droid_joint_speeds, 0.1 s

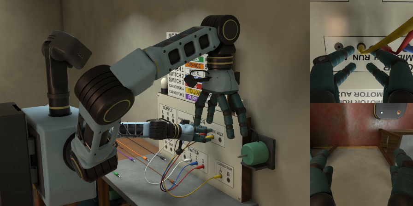R joints 18 136 4 93 -42 108 95, 321 -419 443, 0 0 -100, 0 100 0, 112, tips 19 -66 131, 19 66 131, -19 66 131, -19 -66 131. L joints 62 39 -70 105 -2 -64 -14, 665 134 234, 98 0 -22, 0 100 0, 24, tips 19 21 131, 19 -20 131, -19 -18 131, -19 18 131. Torso joints 684. Base. Camera -229 -1163 691, 45 87 -20, 89 -46 -3

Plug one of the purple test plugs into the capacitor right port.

[-0.01, 0.00, 0.01, -0.01, 0.00, 0.00, 0.00, 0.00, 0.000, 0.000, 0.000, 0.000, 0.000, 0.000, 0.000, 0.000, 0.000, 0.000, 0.000, 0.000, 0.00, 0.00, 0.00, -0.01, 0.00, 0.01, 0.00, 0.80, 0.000, 0.000, 0.000, 0.000, 0.000, 0.000, 0.000, 0.000, 0.000, 0.000, 0.000, 0.000, 0.000, 0.000, 0.000, 0.00]
